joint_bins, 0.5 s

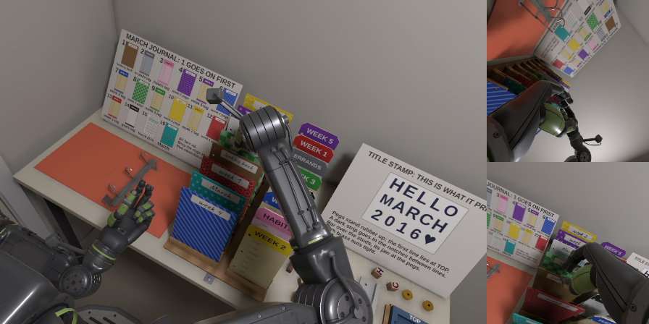R joints 75 48 -61 106 61 -78 60, 545 -170 277, 1 25 -97, 100 -4 0, 15, tips 15 32 124, 24 62 126, 6 62 125, -10 40 66, -21 39 60. L joints 21 14 -90 102 89 84 84, 357 -28 207, 50 -17 85, -86 -5 50, 31, tips 15 -24 124, 24 -70 125, 6 -70 125, -10 -40 67, -22 -39 60. Torso joints 461. Base. Camera 62 -296 824, 62 13 -77, 42 -89 19

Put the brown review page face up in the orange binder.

121 131 127 130 122 134 130 41 128 128 128 128 128 128 128 128 128 128 128 128 128 128 128 128 128 128 128 128 128 128 84 128 128 128 128 128 128 128 128 128 128 128 128 128 128 128 128 128 128 128
